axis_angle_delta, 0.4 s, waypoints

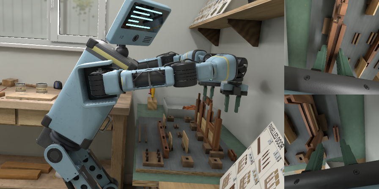R 651 -135 236, 0 0 -100, 100 1 0, 35. L 590 64 242, 0 0 -100, -100 -1 0, 21. Base. Camera 226 -1318 504, 1 98 -18, 100 0 6

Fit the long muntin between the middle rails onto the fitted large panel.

right position: 0.0 0.0 0.0; rotation: -0.38 0.76 0.53 0.1
left position: 0.0 0.0 -4.7; gripper: 0.0
base: 0.0 0.0 0.0
